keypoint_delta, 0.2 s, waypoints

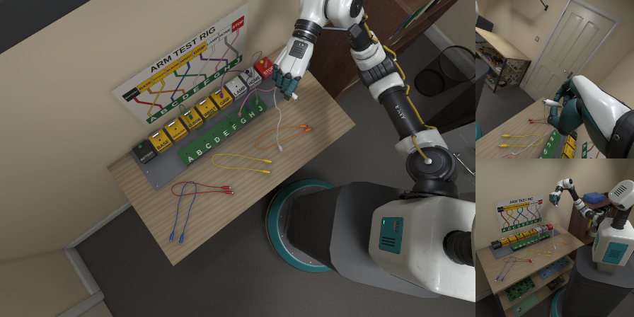R 141 658 298, -11 88 -47, -43 -47 -77, 2, tips 18 34 106, 19 57 107, 7 45 63, -10 43 56, -22 41 51. Base. Camera 1096, 1 98 19, 100 -1 0

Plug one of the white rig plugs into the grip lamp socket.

R483528527467508537470515543t500508496i501493496m500500500r500500500l500500501 B500500500
